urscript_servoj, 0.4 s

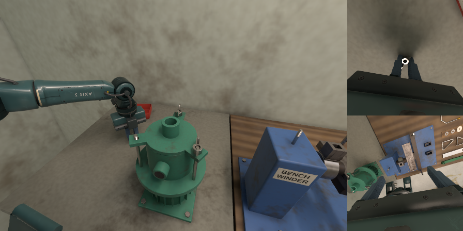R joints 152 29 -123 76 -41 107 -142, 422 -201 381, 0 0 -100, 0 -100 0, 110. L joints 101 62 -110 99 -86 79 -92, 464 338 12, 0 0 -100, 79 -61 0, 16. Torso joints 292. Base. Head 21 34. Camera 111 32 419, 77 30 -56, 36 -93 0
servoj([2.6476, 0.5081, -2.1444, 1.3206, -0.7194, 1.8649, -2.4761]) # right
rq_move(0) # right
servoj([1.7649, 1.0802, -1.9118, 1.7195, -1.5043, 1.3858, -1.6099]) # left
rq_move(218) # left
set_torso([0.292])
set_base([0.000, 0.000, 0.0000])
set_head([0.3692, 0.6009])

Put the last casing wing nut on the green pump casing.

servoj([2.6490, 0.5075, -2.1438, 1.3177, -0.7187, 1.8678, -2.4769]) # right
servoj([1.8451, 1.0838, -1.9374, 1.7361, -1.4640, 1.4215, -1.6072]) # left
rq_move(254) # left
